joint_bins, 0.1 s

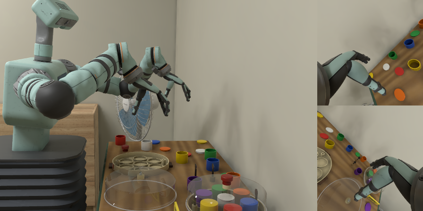R joints 50 84 -17 133 110 -109 93, 421 -276 1108, 0 0 -100, 100 0 0, 81, tips 13 -10 103, 18 89 104, 3 90 105. L joints 73 30 -31 99 90 -138 105, 554 81 1091, 0 0 -100, -100 0 0, 81, tips 13 10 103, 18 -89 104, 3 -89 105. Torso joints 257. Base. Camera 348 -1365 1330, 9 98 -18, 100 -9 2

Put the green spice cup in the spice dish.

128 128 128 128 128 128 128 255 128 128 128 128 128 128 128 128 128 128 127 128 128 126 130 126 255 128 128 128 128 128 128 128 128 128 128 128 128 128
